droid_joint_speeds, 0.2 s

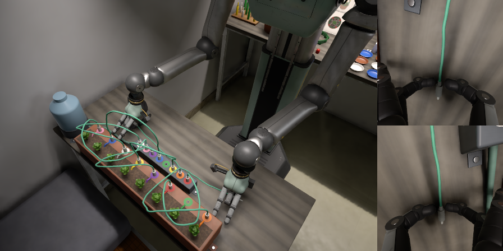R joints 13 2 9 81 8 -87 -9, 564 -330 1, 14 -3 -99, 98 -15 14, 16, tips 0 -17 127, 23 103 129, 0 16 131, -23 101 131. L joints 14 -1 -11 80 9 -87 13, 572 166 1, 14 1 -99, -97 -18 -14, 16, tips 0 17 127, 23 -102 130, 0 -16 130, -23 -103 129. Torso joints 810. Base. Camera 969 297 855, -50 -41 -76, -64 77 0

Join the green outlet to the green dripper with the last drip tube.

[0.01, 0.00, 0.00, -0.02, 0.00, 0.00, 0.00, 0.94, 0.000, 0.020, -0.005, 0.000, 0.000, 0.000, 0.000, -0.015, 0.000, 0.000, 0.000, 0.000, 0.00, 0.00, 0.00, -0.01, 0.00, 0.00, 0.00, 0.94, 0.000, -0.020, -0.005, 0.000, 0.000, 0.000, 0.000, 0.020, 0.000, 0.000, 0.000, 0.000, 0.000, 0.000, 0.000, 0.00]
